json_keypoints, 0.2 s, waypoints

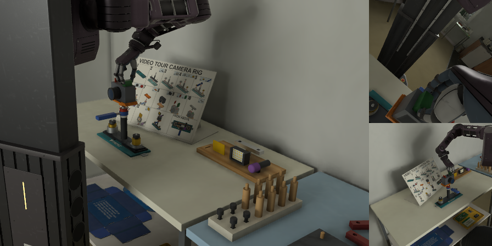R 359 -34 260, 1 1 -100, -88 48 0, 23, tips 13 20 104, 20 56 106, 3 56 105, -9 36 47, -18 35 43. Base. Camera -939 -761 636, 88 33 -34, 37 -93 3
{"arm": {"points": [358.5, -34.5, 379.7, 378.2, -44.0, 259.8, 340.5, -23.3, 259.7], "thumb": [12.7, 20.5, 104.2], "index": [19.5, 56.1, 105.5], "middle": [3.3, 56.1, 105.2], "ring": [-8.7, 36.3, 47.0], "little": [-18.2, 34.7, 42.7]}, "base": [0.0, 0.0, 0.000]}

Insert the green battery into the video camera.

{"arm": {"points": [358.5, -34.6, 370.2, 371.6, -40.4, 250.2, 347.3, -27.0, 250.1], "thumb": [17.4, 58.2, 85.8], "index": [16.7, 34.8, 97.5], "middle": [3.9, 37.3, 96.2], "ring": [-9.0, 35.8, 46.7], "little": [-17.9, 34.7, 42.6]}}
